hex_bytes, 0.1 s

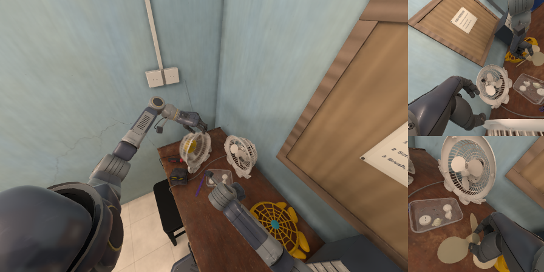R 125 672 273, -9 100 4, 82 5 58, 9, tips 16 32 123, 16 66 125, 6 46 62, -10 43 56, -22 42 51. L -28 473 521, 39 89 24, -90 32 28, 44, tips 15 -18 124, 24 -76 126, 6 -77 125, -10 -41 66, -22 -39 60. Camera 778, 0 70 72, 100 0 0

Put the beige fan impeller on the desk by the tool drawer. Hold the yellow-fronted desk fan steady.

7CB7FD8BE7D67CC7EBFFF8008008008008008008008008008008008008008008008008008008008008008BE800800800800800800800800800800800800800800800
